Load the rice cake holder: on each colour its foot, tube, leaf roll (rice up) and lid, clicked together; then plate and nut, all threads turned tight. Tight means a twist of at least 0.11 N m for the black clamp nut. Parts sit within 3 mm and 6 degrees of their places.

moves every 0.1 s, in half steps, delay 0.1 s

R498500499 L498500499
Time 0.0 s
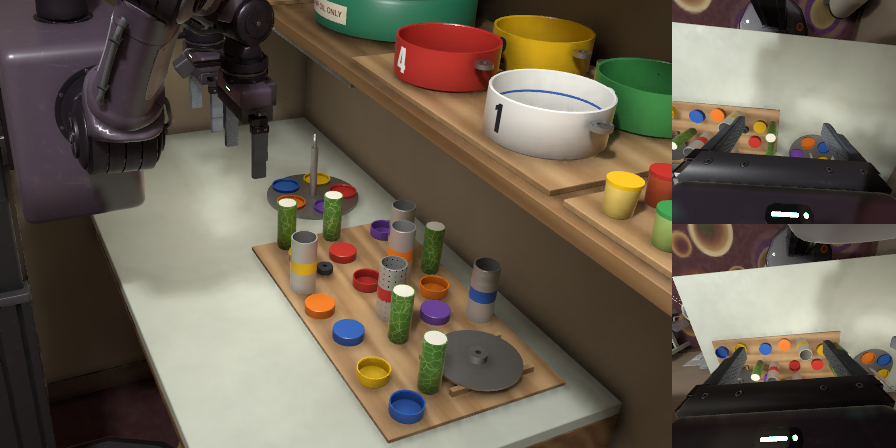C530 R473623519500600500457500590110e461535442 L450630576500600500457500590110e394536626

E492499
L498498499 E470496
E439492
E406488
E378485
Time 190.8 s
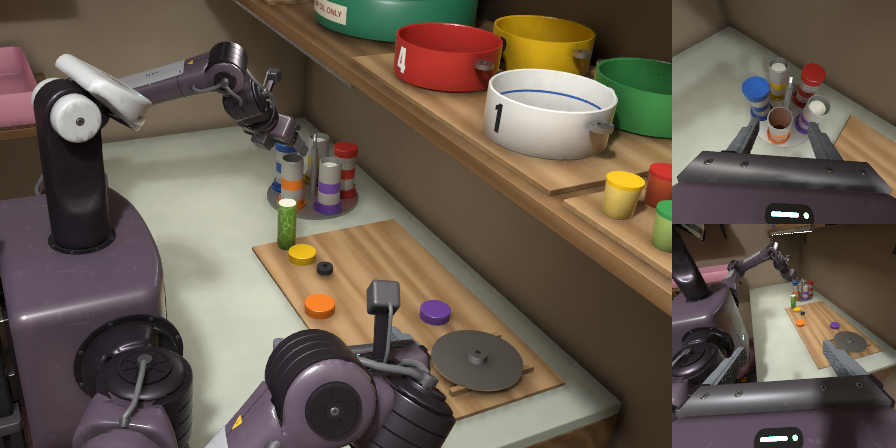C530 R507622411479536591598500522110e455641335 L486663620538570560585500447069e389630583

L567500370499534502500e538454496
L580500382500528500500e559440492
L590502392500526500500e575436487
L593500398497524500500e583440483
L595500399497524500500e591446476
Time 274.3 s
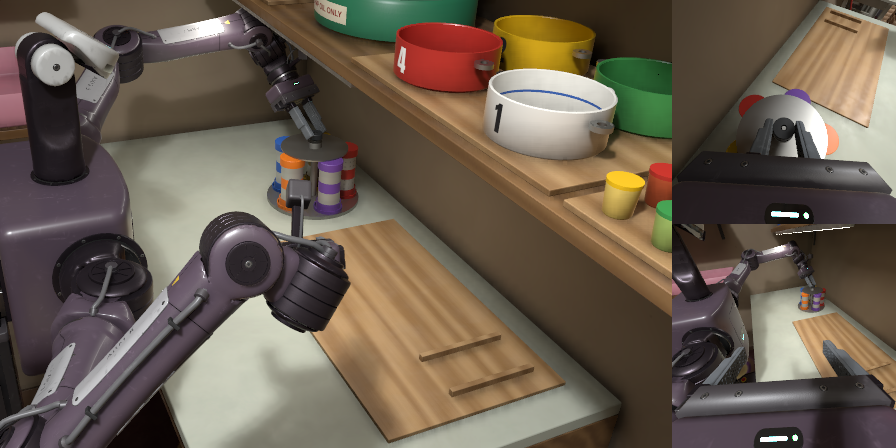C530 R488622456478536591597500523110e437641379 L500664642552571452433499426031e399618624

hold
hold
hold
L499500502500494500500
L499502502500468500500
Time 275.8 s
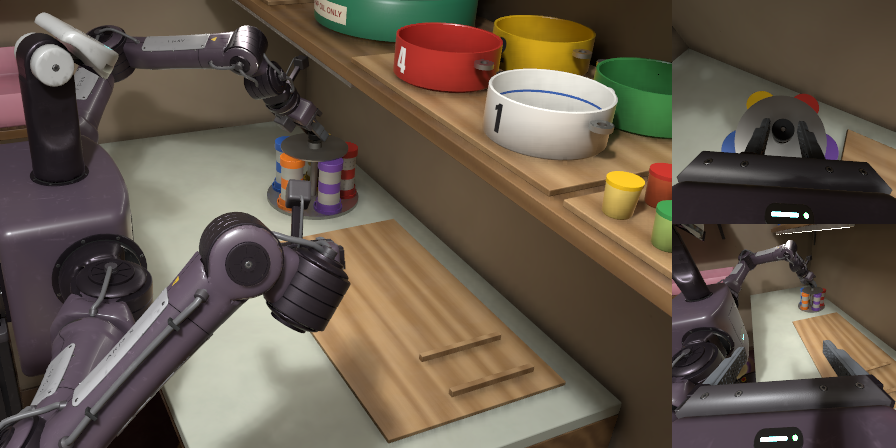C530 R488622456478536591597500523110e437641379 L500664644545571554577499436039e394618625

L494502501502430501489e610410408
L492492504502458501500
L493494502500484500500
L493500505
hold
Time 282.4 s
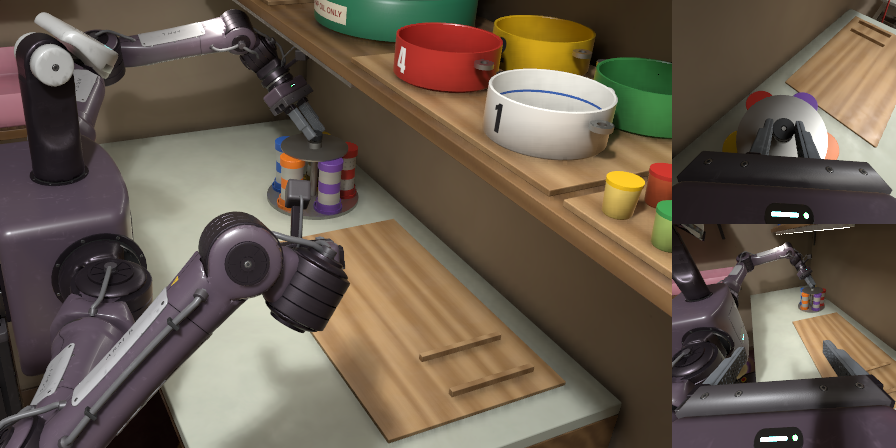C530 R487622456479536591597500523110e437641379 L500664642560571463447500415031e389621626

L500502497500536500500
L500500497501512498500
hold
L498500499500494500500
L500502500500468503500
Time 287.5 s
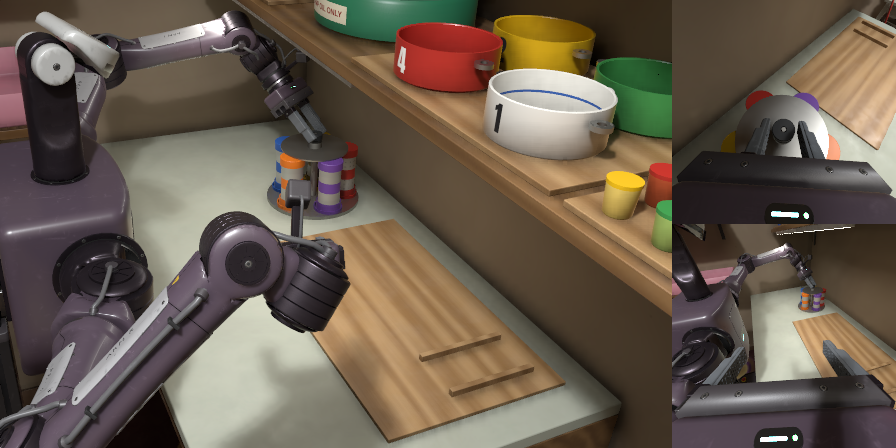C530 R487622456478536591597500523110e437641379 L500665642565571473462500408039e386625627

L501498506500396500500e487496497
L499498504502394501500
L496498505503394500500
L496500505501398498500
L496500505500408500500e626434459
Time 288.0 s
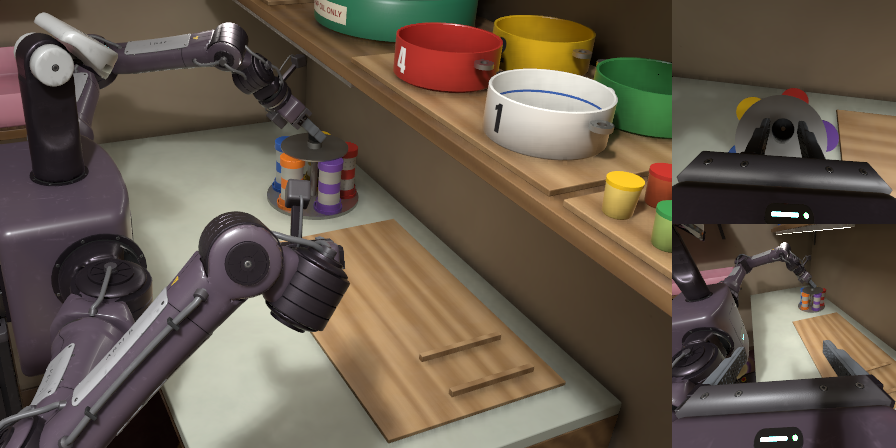C530 R487622456478536591597500523110e437641379 L500664643559571538554500416039e386622627

L496502502500418503500e628426437
L493498502502438501489e597434434
L493494502503468500500
hold
hold
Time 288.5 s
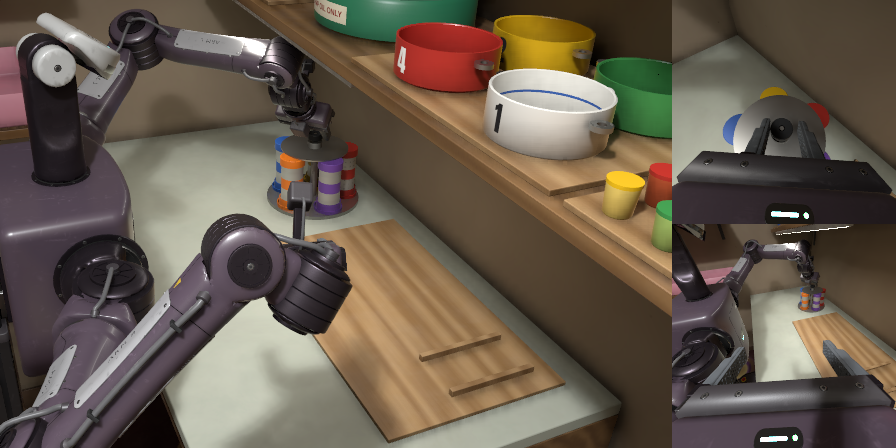C530 R488622455478536591597500523110e437641379 L500664644525570566593500464039e411607615

hold
hold
hold
hold
L502502501500528500500e456500517
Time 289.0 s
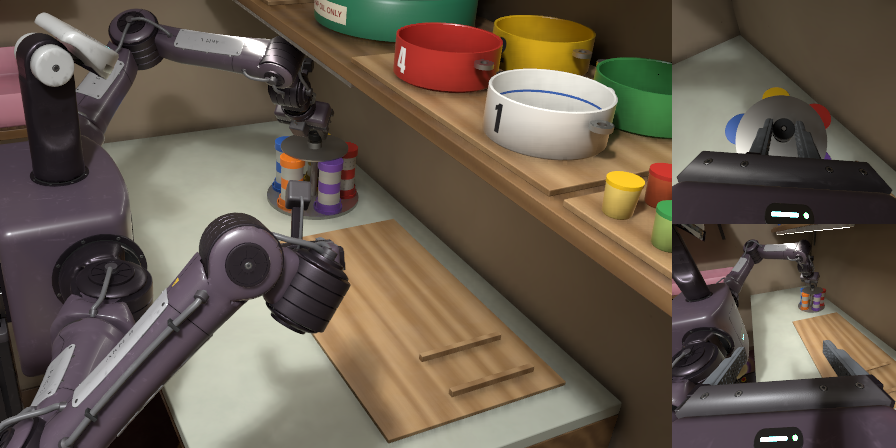C530 R487622456478536591597500523110e437641379 L499664644525570567594500465031e412607615

L502502501499556502500
L503502500498566499500
L501502498498566499500
L501502498500566500500
L501502498500566500500
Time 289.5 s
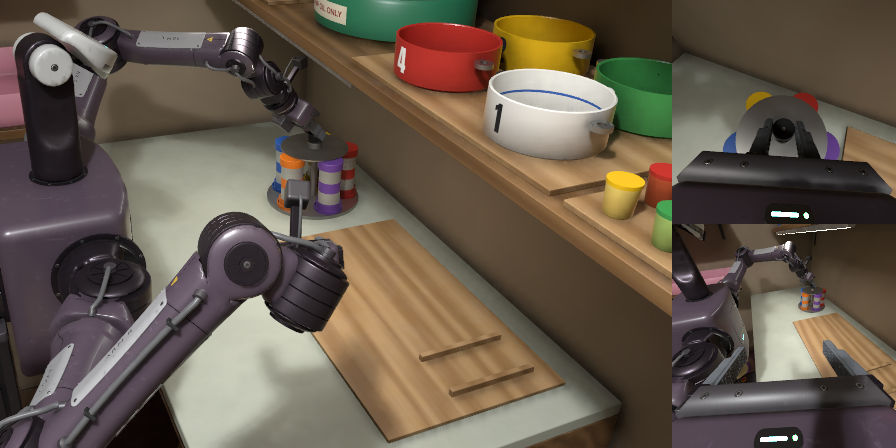C530 R487622456478536591597500523110e437641379 L500664644555571545564500423031e392614623

L502502497500566500500
L502502497500566500500
L501502496500566500500
L501502496500566500500
L501502496500566500500
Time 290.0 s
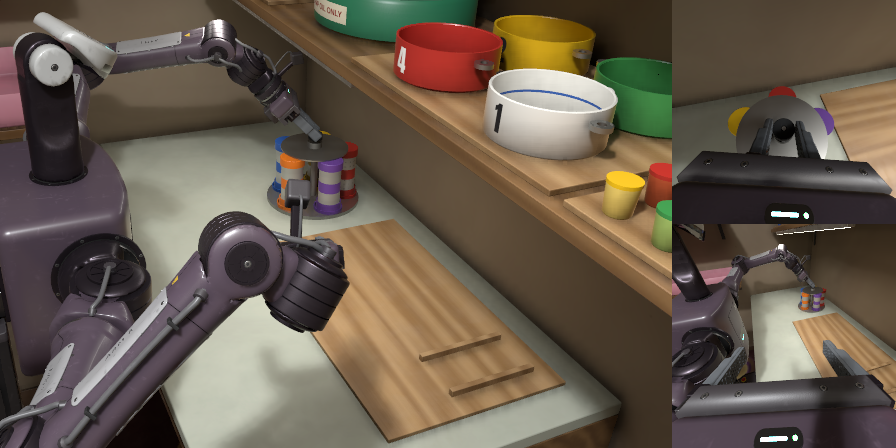C530 R487622456478536591597500523110e437641379 L500664643571571504506500400031e378625627

L501502496500566500500
L499502494502566501500
L498502496502566501500
L498504496502566501500e600470482
L498504496500560500510
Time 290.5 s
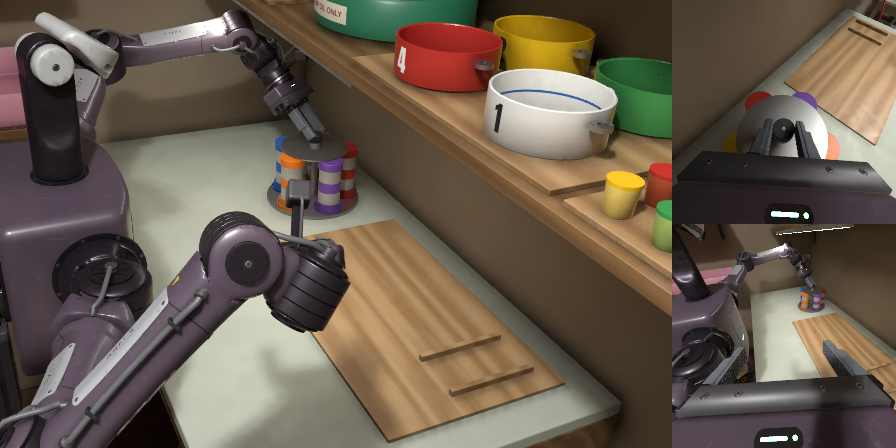C530 R487622456479536591597500523110e437641379 L500664642559571461446500416031e389621626

L501502496500536500508
hold
hold
L498500499
hold
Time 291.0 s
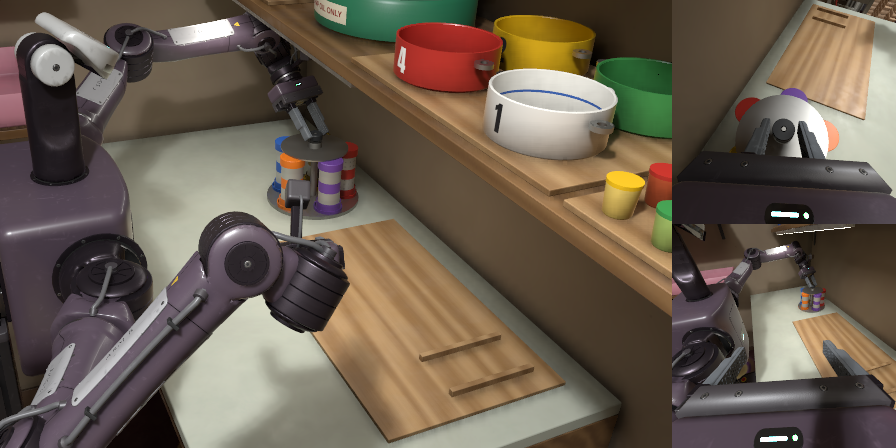C530 R487622456478536591597500523110e437641379 L500664642549571449428500430039e405616622

L498498499500496500500
L500500500500470500500
L500500500500444500500
L496496505500428500500
L498496506501414498500
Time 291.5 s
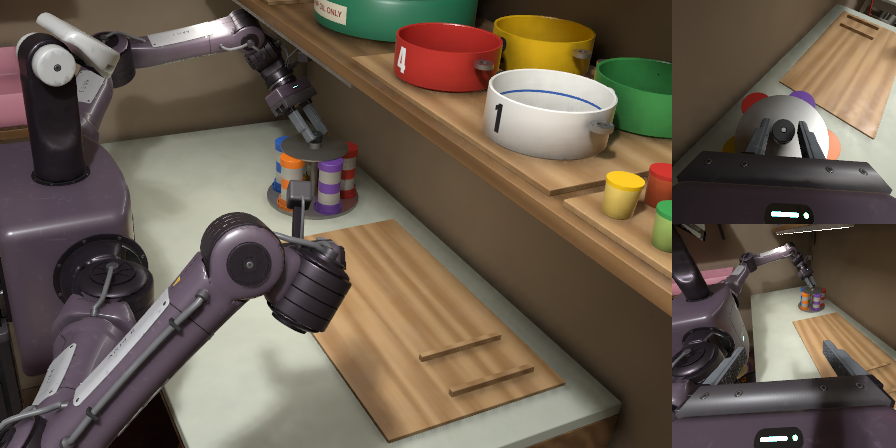C530 R487622456478536591597500523110e437641379 L500665642561571465451499413039e393622626

L501498506501402498500
L502496504500398500500e476502499
L499498504500396500500
L498498506500396500500
L496500505500400500500
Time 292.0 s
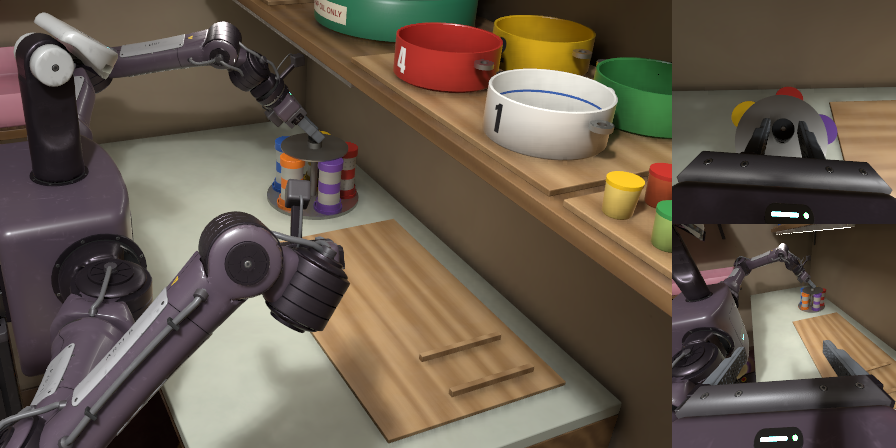C530 R487622456478536591597500523110e437641379 L500664643565571528540499409039e381627628

L496500505502410501500e614434468
L495500503502420501500
L493498502502436501489e599440445
L494500501502466501500
hold
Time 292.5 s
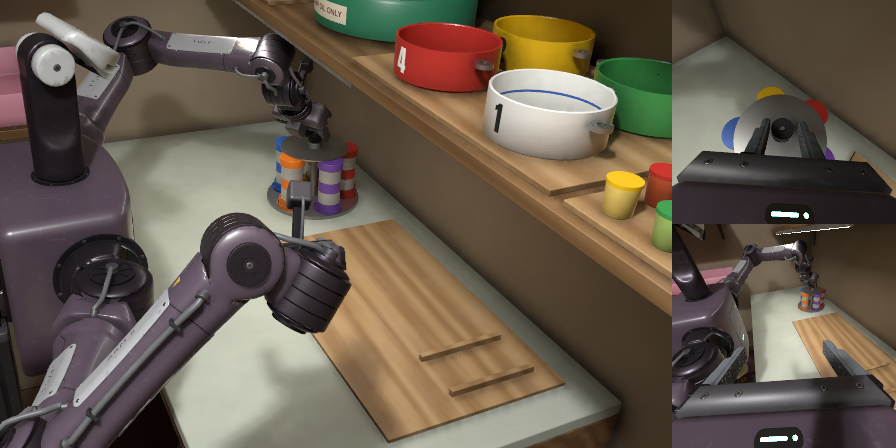C530 R488622456478536591597500523110e437641379 L500664644530570564590500457039e407612619

hold
hold
hold
hold
hold
hold
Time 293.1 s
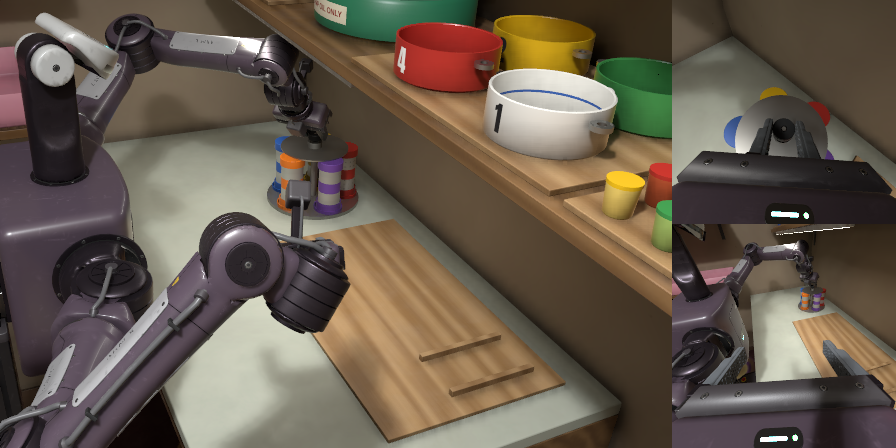C530 R487622456478536591597500523110e437641379 L499664644529570565591500459031e409610617

hold
L500498500500526500500e459500514
L501500498500552500500
L501500498498562499500
L501500498498564499500
L500498497498564499500
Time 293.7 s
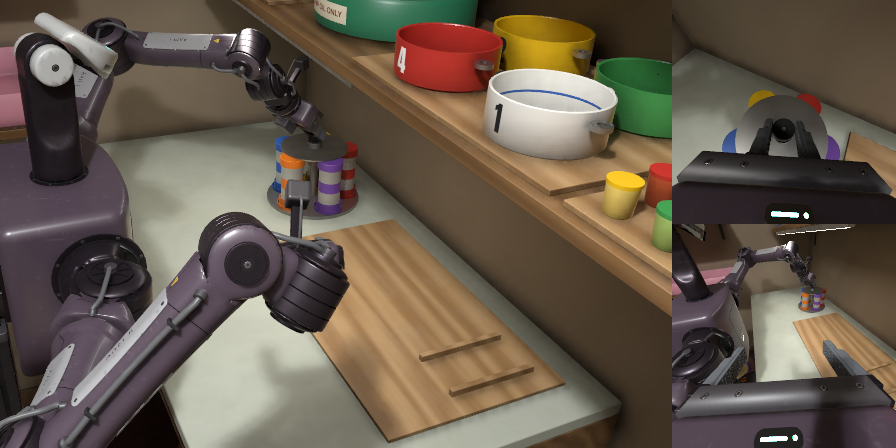C530 R487622456478536591597500523110e437641379 L500664644551571550570500428031e395614623

L500498497500562500500e435540515
L501498496500562500500
L501498496500562500500
L501498496500562500500
L500498497500562500500
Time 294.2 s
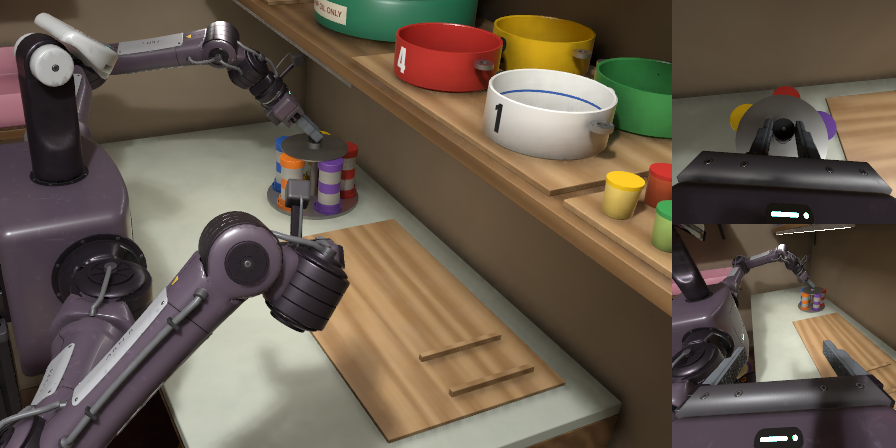C530 R487622456478536591597500523110e437641379 L500664643569571512517500401031e379625627

L498498496501562498500
L498498496501562498500e532482497
L498500496500562500500
L498500496502562501500
L498502496502562501500e594470484
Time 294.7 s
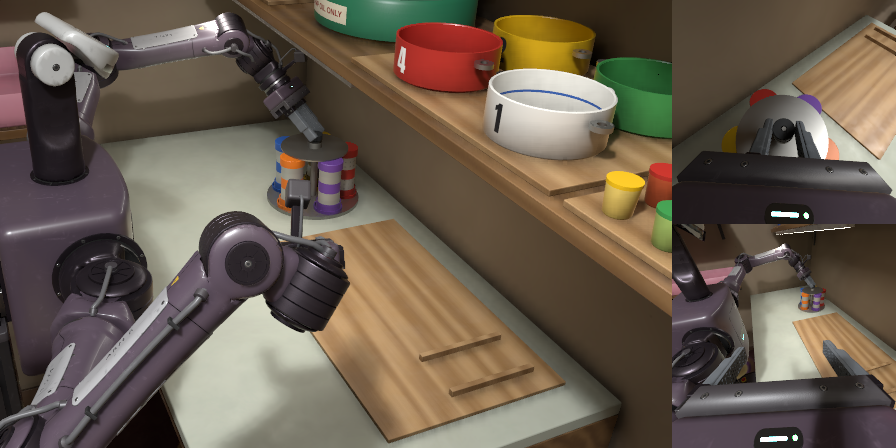C530 R487622456479536591597500523110e437641379 L500664642564571470458500409031e385623627

L498502496500556500510
L498500496500534500508
hold
hold
L498500499
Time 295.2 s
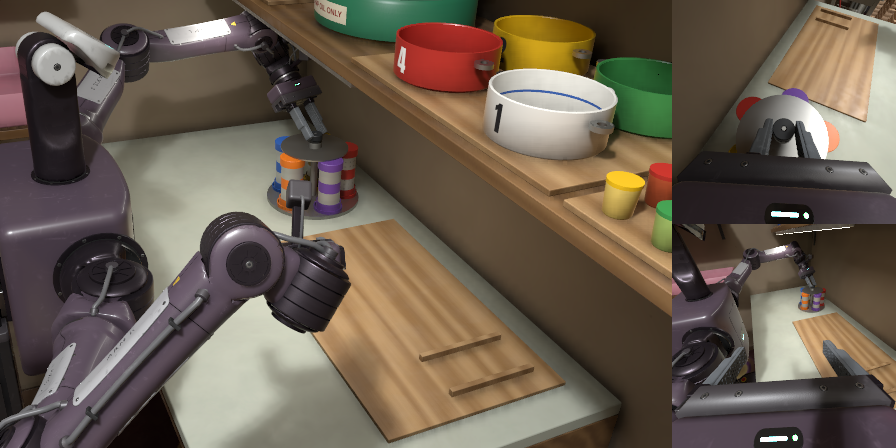C530 R487622456478536591597500523110e437641379 L500664642551570450430500428034e402617623

hold
L500500500500494500500
L500502500500470500500
L499500502502444501500
L496496505502426501500
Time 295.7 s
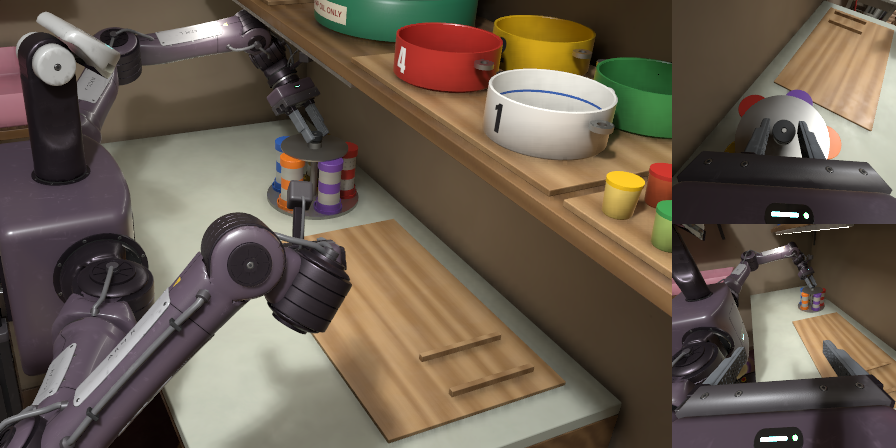C530 R488622456478536591597500523110e437641379 L501665642557571459442500418039e397619625

L498494506501412498500
L501496506501404498500
L502498504500400500500
L499500504500398500500e522474494
L498500506500398500500
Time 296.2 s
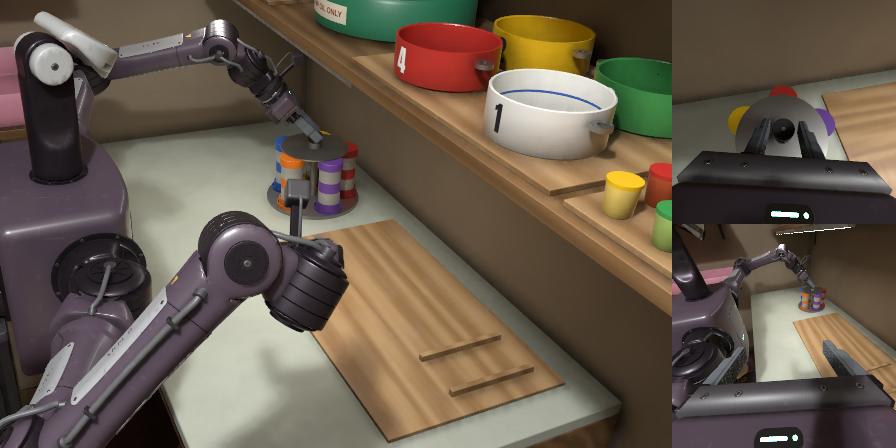C530 R487622456478536591597500523110e437641379 L500664643568571517524500403039e379629628

L495496506501402498500
L495498503501414498500
L496500502500422500500e617440454
L496500502500440503489e598440447
L496496502502468501500
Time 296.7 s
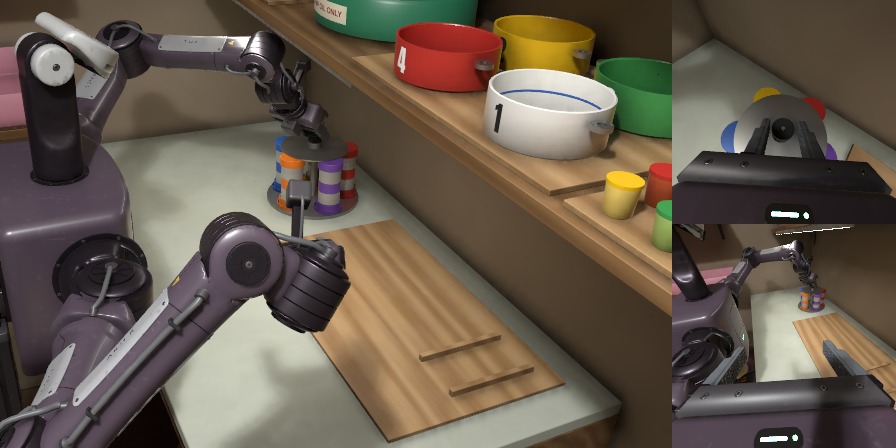C530 R488622456478536591597500523110e437641379 L500664644535571561587499451039e403615622

L493498502
hold
hold
hold
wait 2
L500500500500528500500e459500514
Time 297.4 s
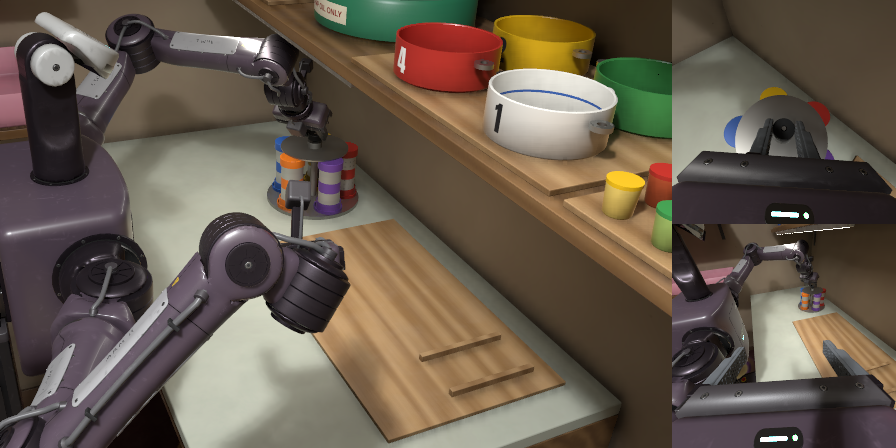C530 R487622456478536591597500523110e437641379 L499664644529570565591500459031e409610618

L501500498500554500500
L501500498498564499500
L501500498498564499500
L501500498500562500500
L501500498500562500500
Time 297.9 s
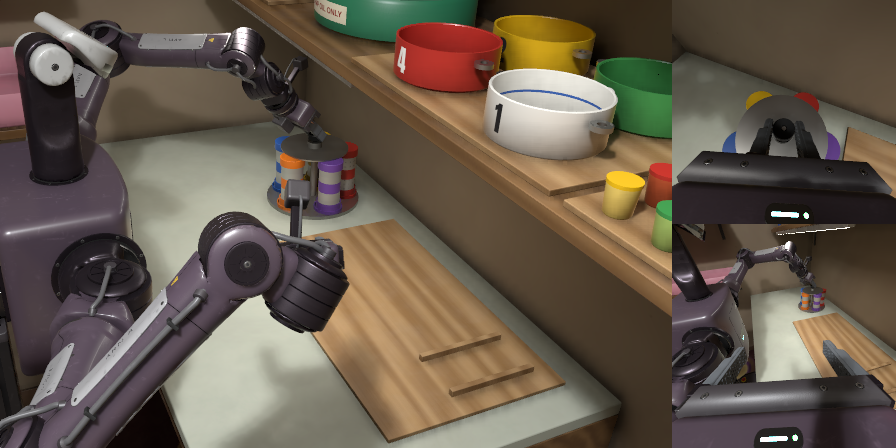C530 R487622456478536591597500523110e437641379 L500664644554571546565500424031e390617625

L501500496500562500500
L501500496500562500500e466524504
L501500496500564500500
L501500496500564500500
L500500497500562500500
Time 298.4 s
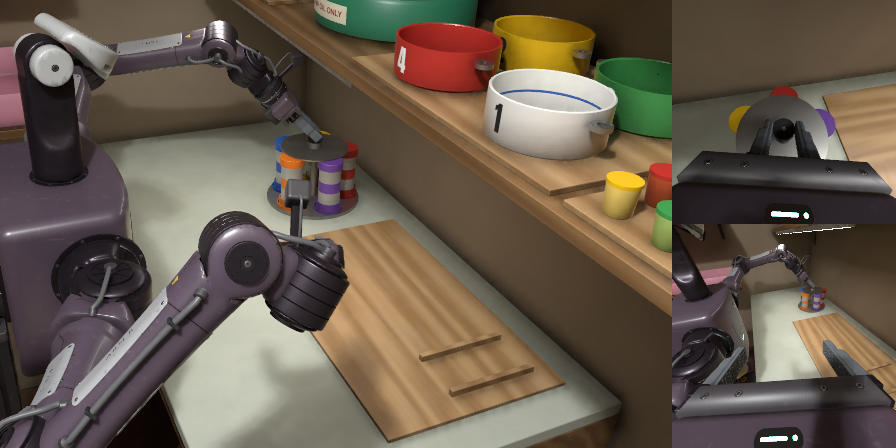C530 R487622456478536591597500523110e437641379 L500664643570571507510500401031e378626627

L498500496500562500500
L498500496500562500500
L498502496500562500500
L498502496502562501500
L498502496502556501509
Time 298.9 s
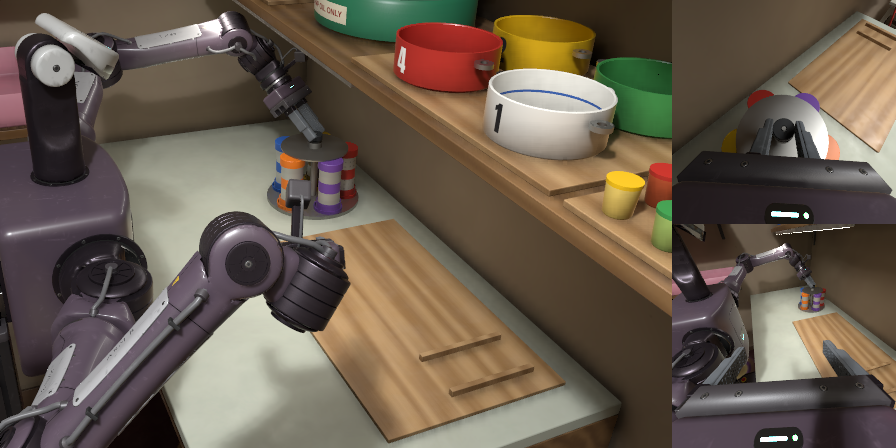C530 R487622456479536591597500523110e437641379 L500664642562570466452500412031e389622626

L500500497500534500500
L500500497
hold
hold
hold
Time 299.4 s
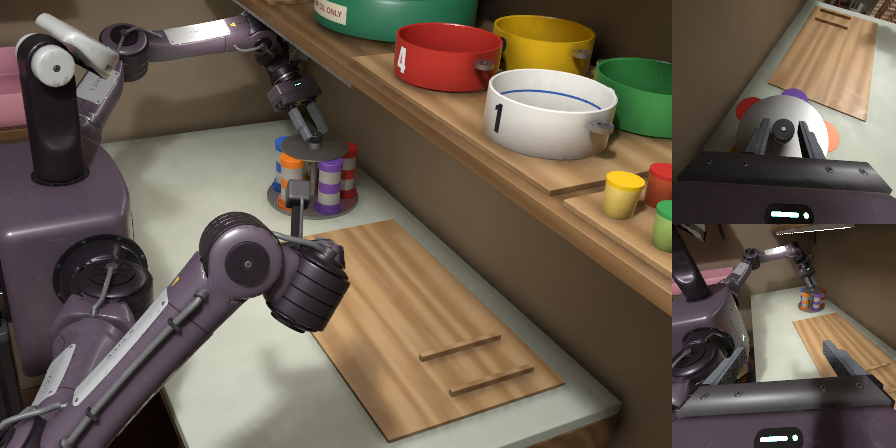C530 R487622456478536591597500523110e437641379 L500664642551570450430500429040e402616623

L500500500500494500500
L500502500500470500500
L499500502502444501500
L496496505500428500500
L499494504500414500500
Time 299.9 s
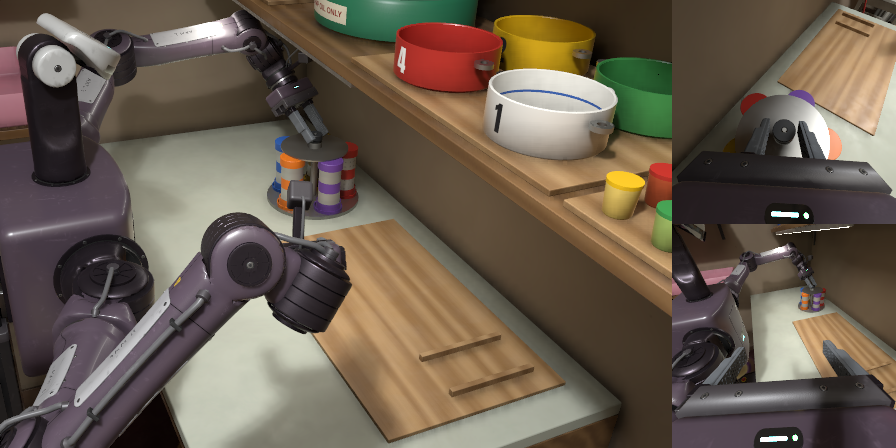C530 R488622456478536591597500523110e437641379 L500665642560571463447500415040e392622626

L501498506500404500500
L501496506501400498500
L499498504500400500500
L496500505500398500500
L496500505502400501500e600436479
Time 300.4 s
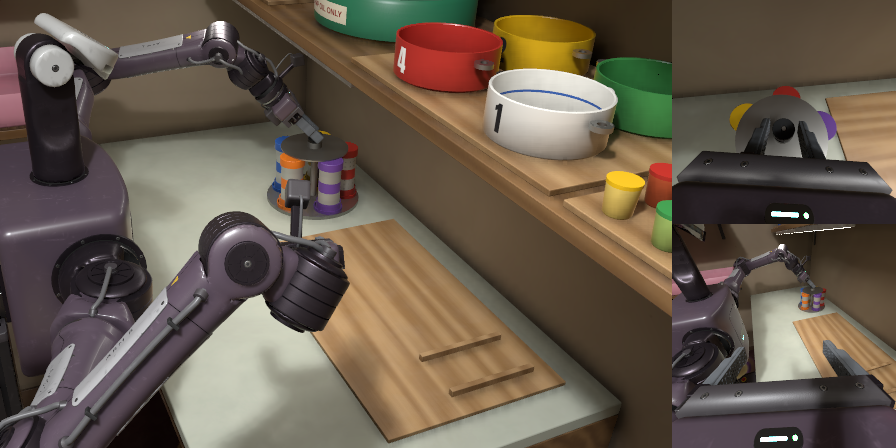C530 R487622456478536591597500523110e437641379 L500664643567571522532499405040e381627628

L498500503502402501500e627412455
L495498503502412501489
L495496503503446500500
hold
hold
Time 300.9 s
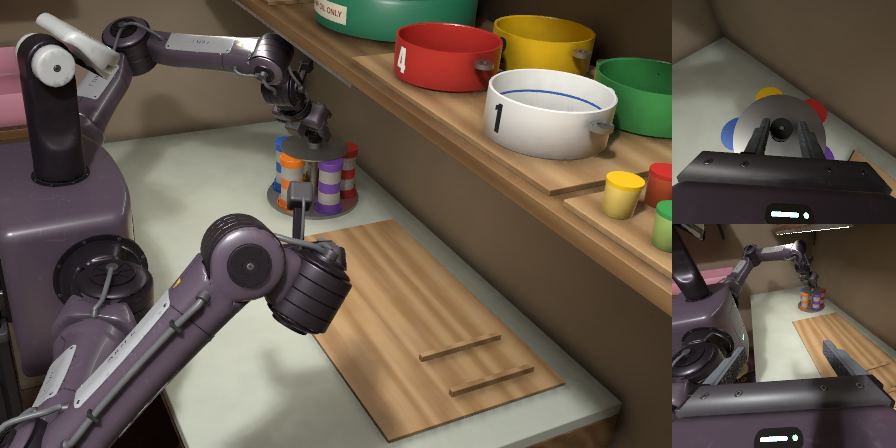C530 R488622455478536591597500523110e437641379 L500664644532570564589500455036e407612619

hold
hold
L498498499500500500497
hold
hold
L500500500499526502500e460500512
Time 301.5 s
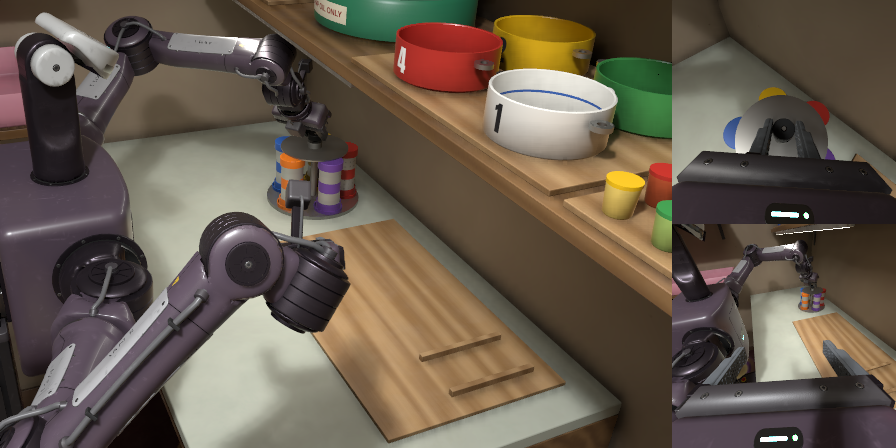C530 R487622456478536591597500523110e437641379 L499664644531570564590500457031e408611619

L501500498499554502500
L501500498498564499500
L501500498498564499500
L500500497500562500500e426542520
L501500496500562500500
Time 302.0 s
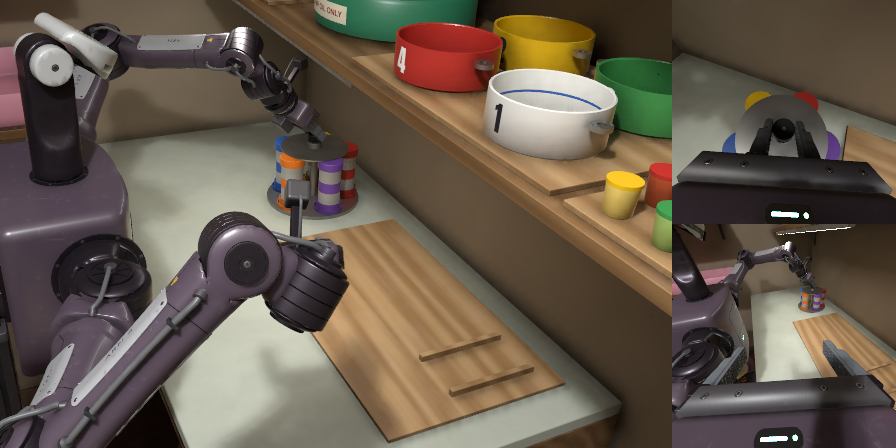C530 R487622456478536591597500523110e437641379 L500664644555571544563500422031e389619625

L501498496500562500500
L501498496500562500500
L500498497500564500500
L500498497501564498500
L498498496501562498500e518490499
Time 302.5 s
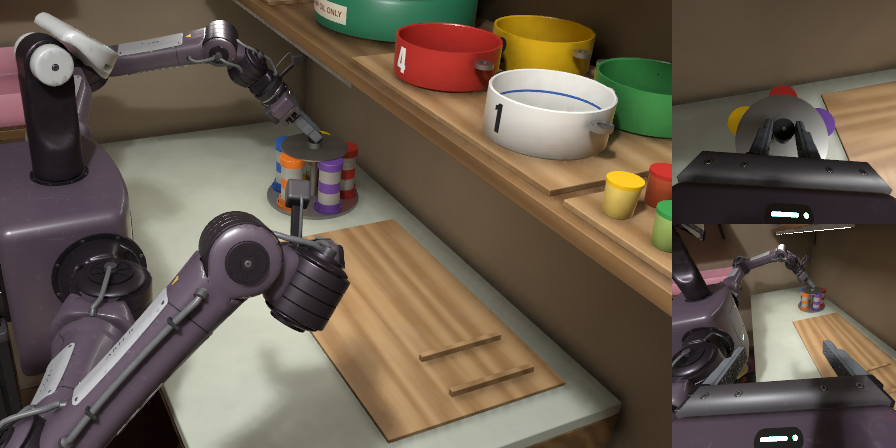C530 R487622456478536591597500523110e437641379 L500664643570571505508500400031e379627628

L498500496500562500500
L498500496500562500500
L498500496502560501500
L498502496502560501500
L498502496500558500508
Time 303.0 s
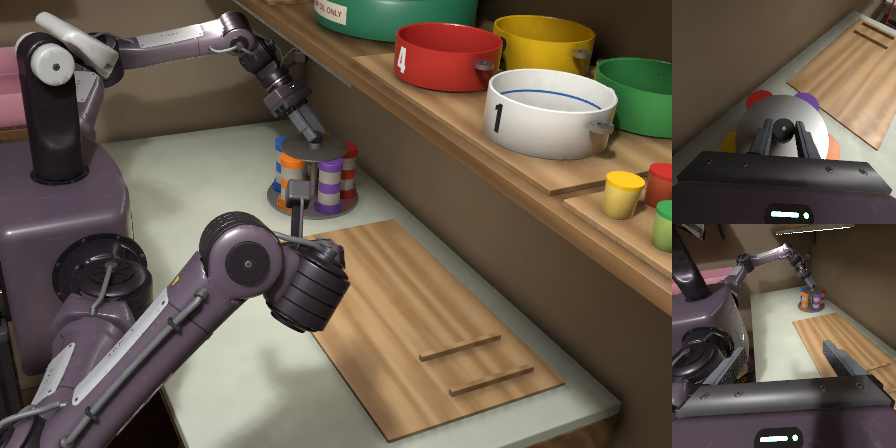C530 R487622456479536591597500523110e437641379 L500664642561571464450500413031e390621626

L498500496500536500500
hold
L498500499
L497500500502492501500
L500502500502468501500
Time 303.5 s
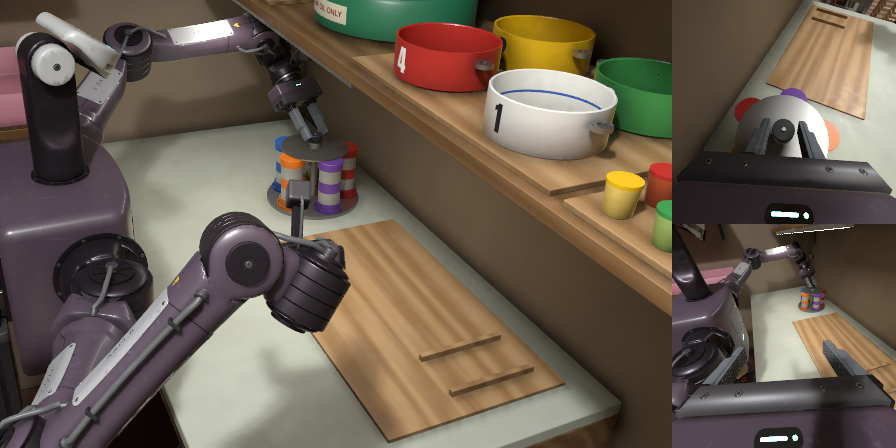C530 R487622456478536591597500523110e437641379 L500664642549570449428500431039e404616622

L500500503500442500500
L498496506500424500500
L498494506501412498500
L501496506501406498500
L502498504500406500500e476502499
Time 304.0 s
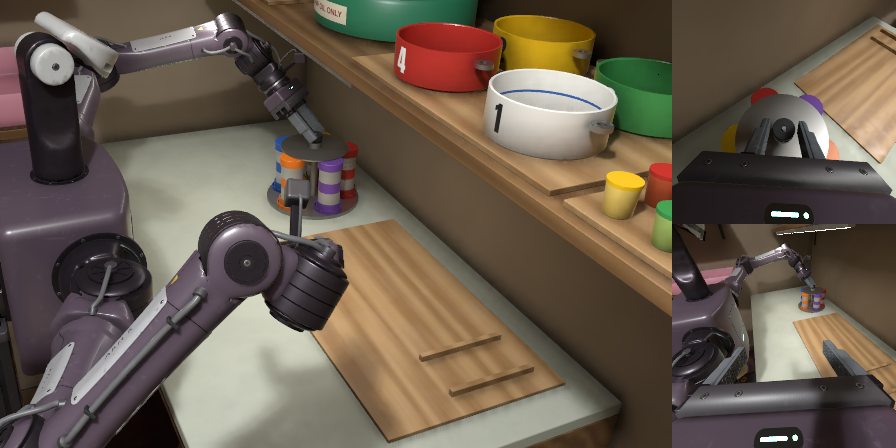C530 R487622456478536591597500523110e437641379 L500665642568571482475500403039e382627628

L500500503500406500500
L496500505500404500500
L495500506500404500500
L496500505502406501500e616426466
L496498502502422501489e609422451
